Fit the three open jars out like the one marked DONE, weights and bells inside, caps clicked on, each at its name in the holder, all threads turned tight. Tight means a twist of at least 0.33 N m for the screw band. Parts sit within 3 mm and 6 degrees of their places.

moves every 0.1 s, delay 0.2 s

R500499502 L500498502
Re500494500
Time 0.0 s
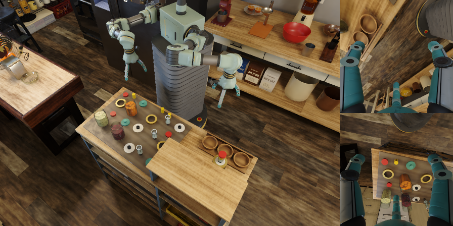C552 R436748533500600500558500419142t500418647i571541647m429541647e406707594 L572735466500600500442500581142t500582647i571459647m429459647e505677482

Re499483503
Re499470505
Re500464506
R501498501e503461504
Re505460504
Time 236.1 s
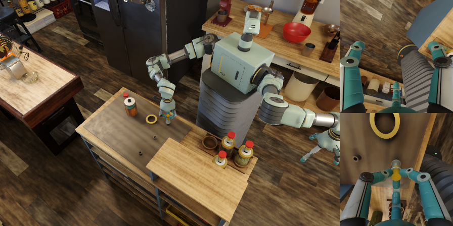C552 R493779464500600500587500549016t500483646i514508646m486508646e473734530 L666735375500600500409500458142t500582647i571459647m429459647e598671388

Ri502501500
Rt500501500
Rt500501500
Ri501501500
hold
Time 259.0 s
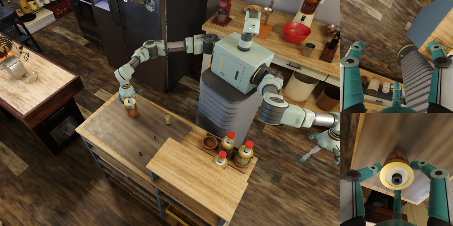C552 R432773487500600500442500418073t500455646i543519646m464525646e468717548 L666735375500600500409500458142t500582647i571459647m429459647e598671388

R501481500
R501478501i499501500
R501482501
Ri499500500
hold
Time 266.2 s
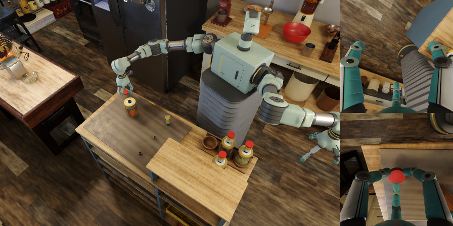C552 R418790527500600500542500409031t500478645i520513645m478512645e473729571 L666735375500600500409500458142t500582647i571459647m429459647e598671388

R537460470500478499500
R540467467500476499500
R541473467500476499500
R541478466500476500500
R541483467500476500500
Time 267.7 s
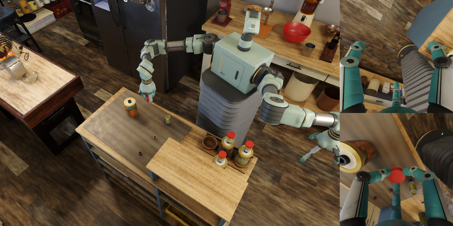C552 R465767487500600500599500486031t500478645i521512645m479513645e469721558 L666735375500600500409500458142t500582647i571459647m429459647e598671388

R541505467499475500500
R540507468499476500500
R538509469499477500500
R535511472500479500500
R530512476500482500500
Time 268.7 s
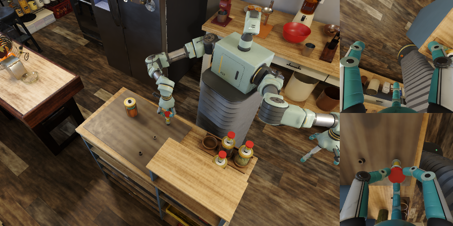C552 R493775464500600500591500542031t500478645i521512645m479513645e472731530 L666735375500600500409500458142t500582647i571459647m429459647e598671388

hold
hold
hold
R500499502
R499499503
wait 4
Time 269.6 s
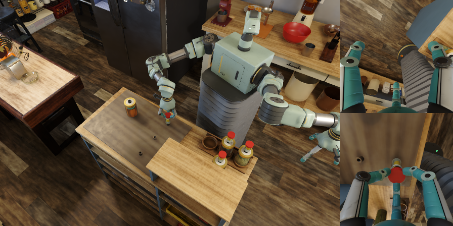C552 R493776464500600500590500544031t500478645i521512645m479513645e473733530 L666735375500600500409500458142t500582647i571459647m429459647e598671388

R500500501
R500502501
R499504502
R499505502
R499505502
R500505501
R500505501
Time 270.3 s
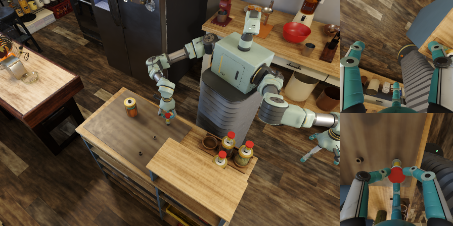C552 R493778464500600500590500544031t500478645i521512645m479513645e473734530 L666735375500600500409500458142t500582647i571459647m429459647e598671388

R500505501
R500505502e503508498
R500505502e503508498
R500505502e503508499
R500505501i468481478m533481477e503507498
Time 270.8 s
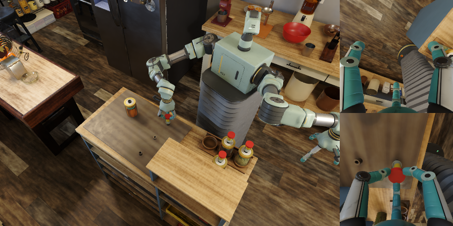C552 R493780464500600500590500544031t500478645i521512645m479513645e474736530 L666735375500600500409500458142t500582647i571459647m429459647e598671388

R501504501e503507498
R500499502e501502499
Re500499499
R500499501
R500499501
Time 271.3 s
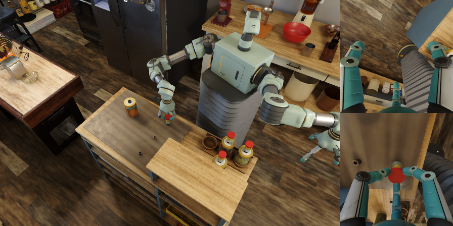C552 R493782464500600500590500544031t500478645i521512645m479513645e474738530 L666735375500600500409500458142t500582647i571459647m429459647e598671388

hold
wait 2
R501502501
R501507501
R501510501
R500512502
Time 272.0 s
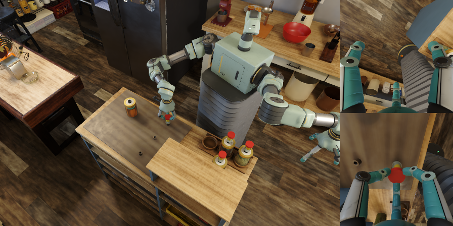C552 R493782464500600500590500544031t500478645i521512645m479513645e474737530 L666735375500600500409500458142t500582647i571459647m429459647e598671388

R500511502501500500500
Rt500526486m531481479
hold
hold
hold
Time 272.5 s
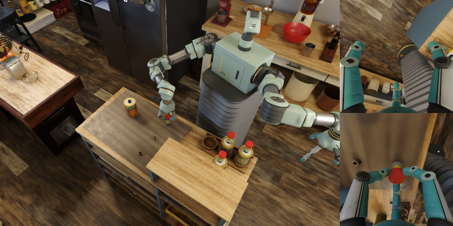C552 R493782464499600499590501543031t500478645i521512645m479512645e475738530 L666735375500600500409500458142t500582647i571459647m429459647e598671388

R501510502
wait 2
R501504502
R501497502
R500486502
R500473502
R498457502
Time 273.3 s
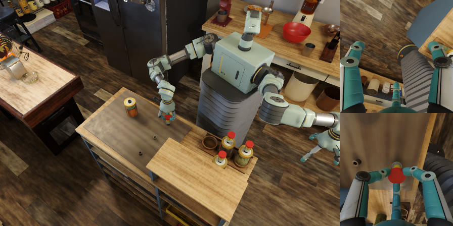C552 R493782464500600500590500543031t500478645i520512645m479512645e474738530 L666735375500600500409500458142t500582647i571459647m429459647e598671388

R496446504500501500500
R489441506500503500500e491454500
R482439509500505500500
R472442512500508500500
R463446515500510500500
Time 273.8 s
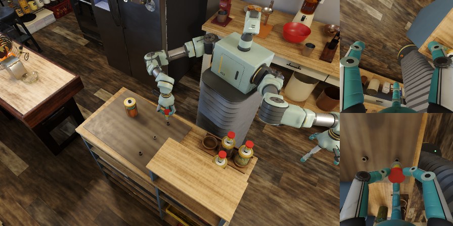C552 R491766464500600500590500543031t500478645i520512645m479512645e471723530 L666735375500600500409500458142t500582647i571459647m429459647e598671388

R455454518500512499500m533482478
R449462521500513500500
R444473524500514500500
R441482525500515500500e499485520
R439490525500516500500
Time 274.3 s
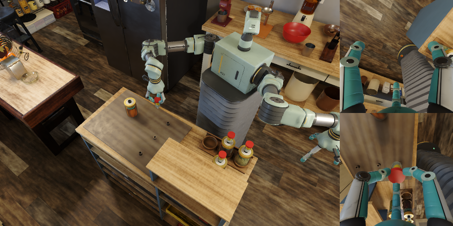C552 R476745470500600500596500529031t500478645i520512645m479512645e468706537 L666735375500600500409500458142t500582647i571459647m429459647e598671388

R438495525500516500500
R440498524500515501500
R444499523500514501500
R451499520500513501500
R460499517500511501500
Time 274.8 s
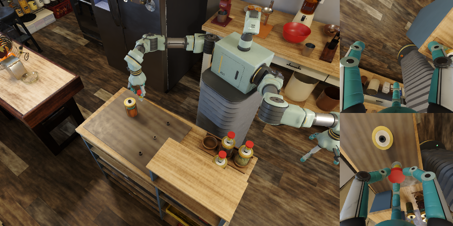C552 R450741479501600500600499507031t500478645i520512645m479512645e468702544 L666735375500600500409500458142t500582647i571459647m429459647e598671388

R470499513500508501500
R479499510500506501500
R488498506
hold
hold
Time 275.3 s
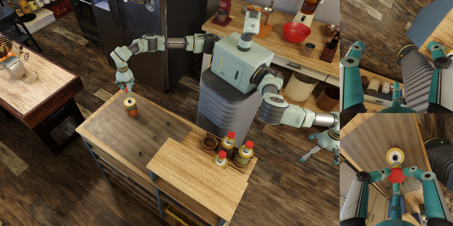C552 R433741486501600500600499492031t500478645i520512645m479512645e468702544 L666735375500600500409500458142t500582647i571459647m429459647e598671388

hold
R501499501
hold
R501500501
R502502502
R502504502
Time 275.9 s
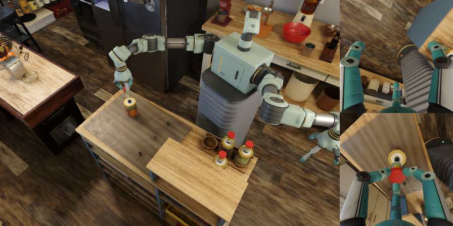C552 R432741486500600500600500491031t500478645i520512645m479512645e468702543 L666735375500600500409500458142t500582647i571459647m429459647e598671388

R502505502
R502506502i469480478m533483477
R502506502
R502506502
R501505501
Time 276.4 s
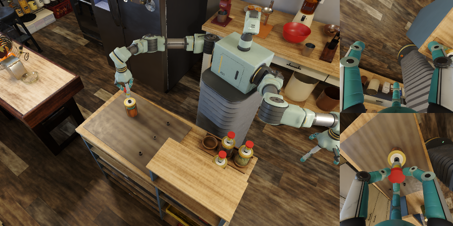C552 R432743487500600500600500491031t500478645i520512645m479513645e468703544 L666735375500600500409500458142t500582647i571459647m429459647e598671388

R501505501
R501505501
R501506501
R501506501
R501506501
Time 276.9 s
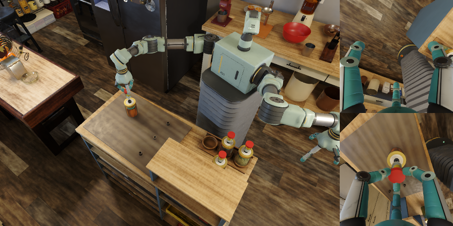C552 R432746487500600500600500491031t500478645i521512645m479513645e468705545 L666735375500600500409500458142t500582647i571459647m429459647e598671388

R501505501
R501505501m532481478
R501505501
R501506501
R501506501
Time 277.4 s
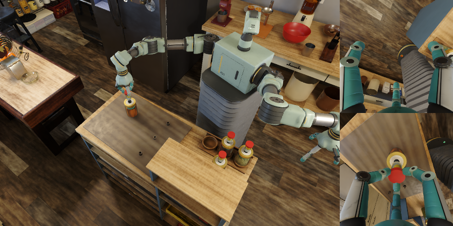C552 R432749487500600500600500491031t500478645i521512645m479513645e468707545 L666735375500600500409500458142t500582647i571459647m429459647e598671388

R501505501
R501505501
R501505501
R501506501
R501506501
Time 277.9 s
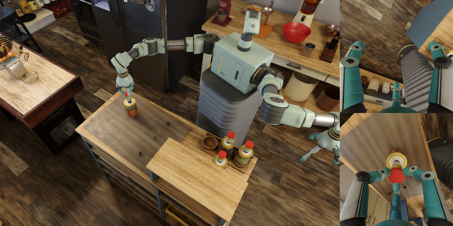C552 R432752487500600500600500491031t500478645i521512645m479513645e468709545 L666735375500600500409500458142t500582647i571459647m429459647e598671388

R501506501
R501499501
hold
hold
hold
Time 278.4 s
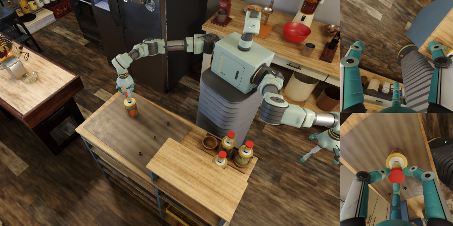C552 R432753487500600500600500491031t500478645i521512645m479512645e468711545 L666735375500600500409500458142t500582647i571459647m429459647e598671388

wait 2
Rt500523488i471483481m530483480
Rt500511495i486492493m515492493
Rt500499500i500500501m500500501
Rt500498500i501500500m499501500
Rt500498500i502501500m498501500
Rt500497500i503501500m497502500
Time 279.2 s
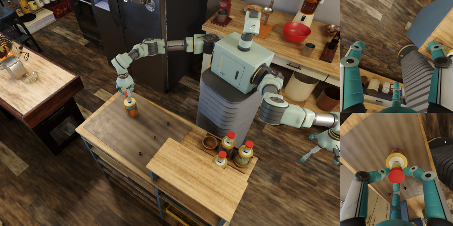C552 R432753487500600500600500491034t500476646i522513646m478513646e468710545 L666735375500600500409500458142t500582647i571459647m429459647e598671388

Rt500490500i509505500m491505500
Rt500481500i516509500m484509500
Rt500477501i519511501m481511501
hold
hold
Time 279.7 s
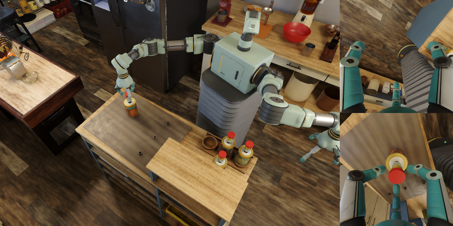C552 R432753487500600500600500491062t500461646i533519646m466520646e468711545 L666735375500600500409500458142t500582647i571459647m429459647e598671388

hold
hold
R501501501500502500500
R501506501500505500500i501501500
R501513501500509500500
R501520501500512500500
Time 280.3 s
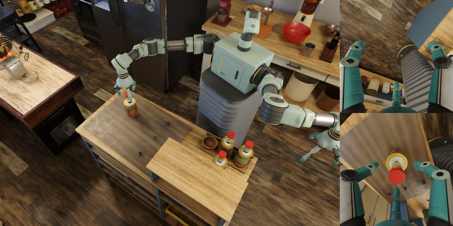C552 R432754487500600500600500490086t500448647i544525647m455526647e468711545 L666735375500600500409500458142t500582647i571459647m429459647e598671388

R501525501500515500500
R501530501500516500500
R501531501499513500500
R501531501
R501526501
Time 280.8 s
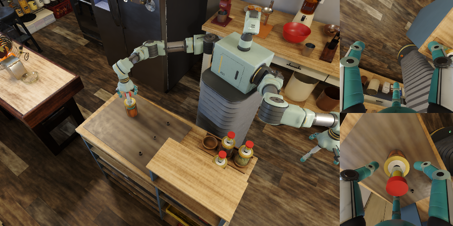C552 R432763486500600501596500471087t500448647i545526647m455526647e468715546 L666735375500600500409500458142t500582647i571459647m429459647e598671388

R501520501
R501512501
hold
hold
hold
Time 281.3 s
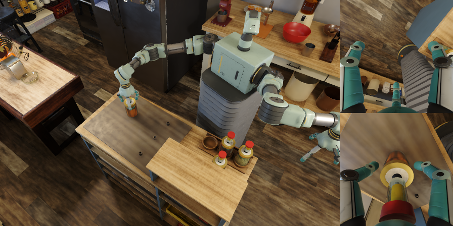C552 R432773487500600500595500468087t500448647i545526647m455526647e469721547 L666735375500600500409500458142t500582647i571459647m429459647e598671388

hold
hold
R502499500
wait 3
R501498501t500502500i499499500m501499500
Rt500505500i496498500m504498500
hold
Rt500505500i496498500m504498500
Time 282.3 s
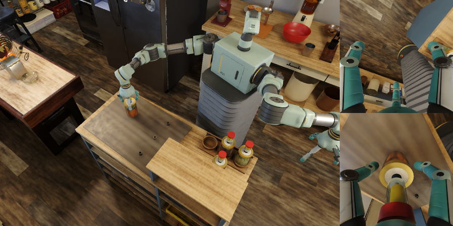C552 R432773486500600500595500468087t500449647i545526647m455526647e469722547 L666735375500600500409500458142t500582647i571459647m429459647e598671388

Rt500505500i496497500m504497500
Rt500505500i496497500m504497500
Rt500505500i496497500m504497500
Rt500499500i495497500m505497500
Rt500499500i500500499m505497500
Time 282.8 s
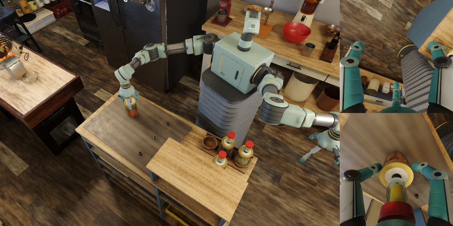C552 R432773486500600500595500468073t500456647i539522647m461522647e469721547 L666735375500600500409500458142t500582647i571459647m429459647e598671388

Rt500509498i489494497m510494497
Rt500523495i475486492m524487492
Rt500532489i463479484m536480483
Rt500532489i463478483m536479483
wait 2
R503494501
R504489500i464477483
R511483496500497500500
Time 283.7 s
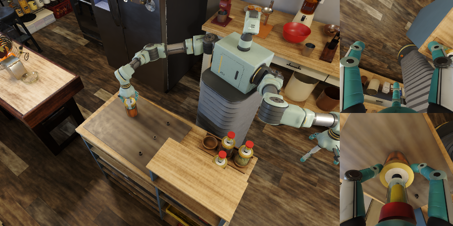C552 R432773486500600500595500468067t500459646i537522646m465521646e469722547 L666735375500600500409500458142t500582647i571459647m429459647e598671388

R520479491500494501500
R534478484500490501500
R545479479500487500500
R554482475500484500500
R559485472500482500500
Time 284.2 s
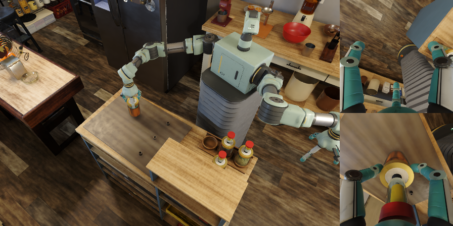C552 R439768483500600500597500475067t500459646i537522646m465520646e468719547 L666735375500600500409500458142t500582647i571459647m429459647e598671388

R562488470500481500500
R563490470500481499500
R563491471500481499500
R563492471500481499500
R562493471500481500500i464476483
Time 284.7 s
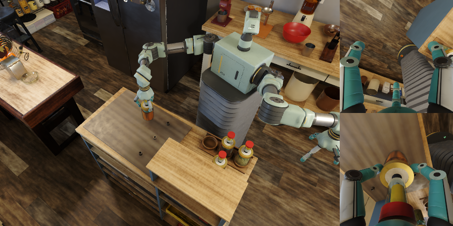C552 R464764471500600500600500500067t500459646i537522646m465520646e468716542 L666735375500600500409500458142t500582647i571459647m429459647e598671388

R563495470500481500500e507501459
R563495470500481500500e510503454
R563496470500481499500e512502453
R562496471500481499500e515501451
R562496471500481499500
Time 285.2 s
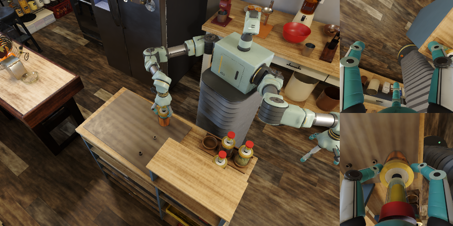C552 R490762458499600500596500528067t500459646i537522646m465521646e470715527 L666735375500600500409500458142t500582647i571459647m429459647e598671388

R562496472500481500500
R563497471500481500500
R563497471499481500500
R563497471499481500500
R562497471499481500500e536506449
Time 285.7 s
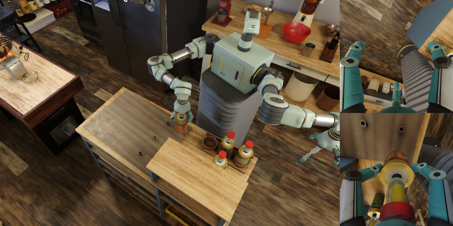C552 R516762446500600501585500553067t500459646i537522646m465521646e478714506 L666735375500600500409500458142t500582647i571459647m429459647e598671388

R562496472500481500500
R560497473500482499500i464475483
R557497474500483499500
R550497478499485499500
R542497481499487500500
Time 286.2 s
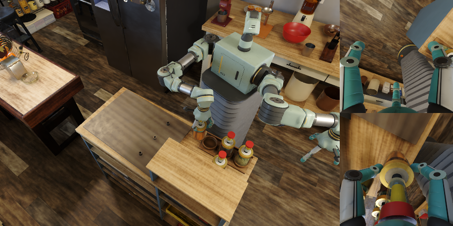C552 R542762433500600501567500574067t500459646i537521646m465521646e493715485 L666735375500600500409500458142t500582647i571459647m429459647e598671388

R530499487499491500500
R518502493
R509503498500498500500
hold
hold
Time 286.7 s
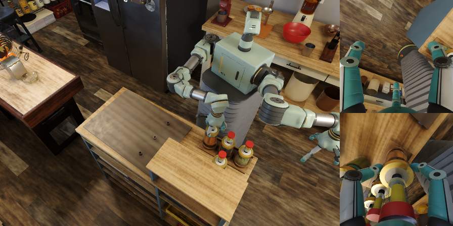C552 R556763426500600500556500583067t500459646i537521646m465521646e506716474 L666735375500600500409500458142t500582647i571459647m429459647e598671388

hold
R500497501499500500500
R500498502e502509500
R500501502e502510500
R500503502e502509500
R500504502e501505500
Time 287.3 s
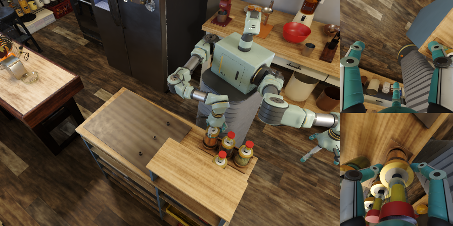C552 R557764426500600500555500583067t500459646i537521646m465521646e507718474 L666735375500600500409500458142t500582647i571459647m429459647e598671388

R500504502m534478483
R500504502
R500504502
R500504502
R500503502
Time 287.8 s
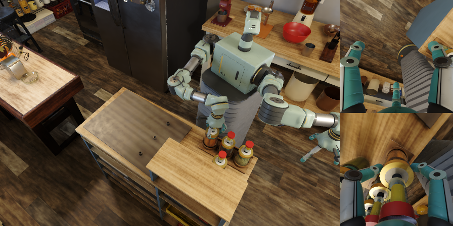C552 R557767426500600500555500583067t500459646i537521646m465520646e507721474 L666735375500600500409500458142t500582647i571459647m429459647e598671388

R501503501
R501504501
R501504501
R500504502
R500504502
